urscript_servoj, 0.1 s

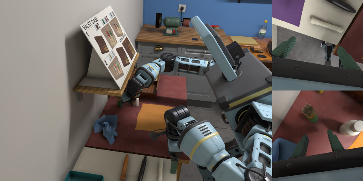R joints 127 18 -98 78 -113 95 -69, 651 -162 49, 31 -39 -87, -78 -63 1, 50. L joints 136 69 -86 123 102 -101 56, 417 322 130, -1 1 -100, 0 -100 -1, 110. Torso joints 308. Base. Camera 536 939 818, 4 -85 -52, -100 -6 2
servoj([2.2234, 0.3166, -1.7170, 1.3598, -1.9663, 1.6574, -1.2101]) # right
rq_move(138) # right
servoj([2.3703, 1.2021, -1.4993, 2.1496, 1.7889, -1.7651, 0.9705]) # left
rq_move(0) # left
set_torso([0.308])
set_base([0.000, 0.000, 0.0000])

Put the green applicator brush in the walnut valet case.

servoj([2.2163, 0.3333, -1.7246, 1.3182, -1.9838, 1.6169, -1.2626]) # right
rq_move(124) # right
set_base([0.000, 0.000, 0.0001])
